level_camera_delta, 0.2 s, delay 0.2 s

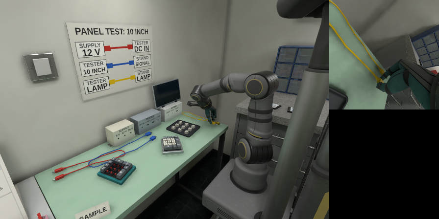R 260 451 877, 14 98 -16, 75 0 66, 0, tips 13 31 104, 14 50 105, 5 37 54. Base. Camera 481, -1 39 92, 100 2 0

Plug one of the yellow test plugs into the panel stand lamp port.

R478448496500460500499t501505499i500494499m500501500 B500500500
